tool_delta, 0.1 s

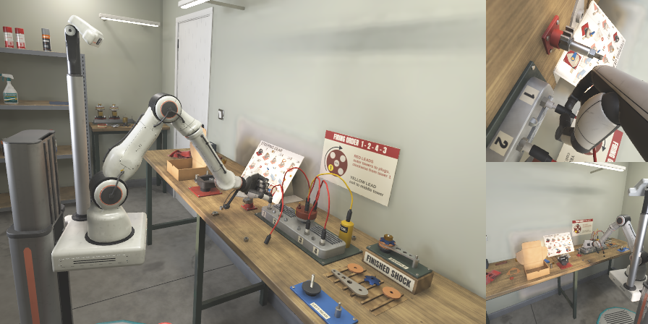R 190 572 1419, 94 33 -1, -2 8 100, 2, tips 26 49 154, 26 81 157, 9 64 89, -14 62 80, -31 60 72. Base. Camera 681, 2 27 96, 100 -8 0

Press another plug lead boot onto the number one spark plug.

R513498504500501500498t502519491i504480489m500500500r500500500l501500500
